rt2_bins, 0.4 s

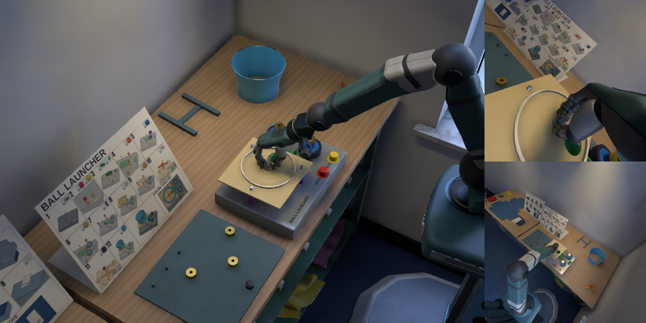R 605 117 968, 6 7 -100, 99 10 6, 17, tips 15 28 124, 24 61 126, 6 60 125. Base. Camera 190 1210 2249, 28 -62 -74, -91 -42 0

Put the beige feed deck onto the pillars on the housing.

0 128 129 127 128 128 128 144 128 114 129 128 141 128 128 140 128 128 128 128
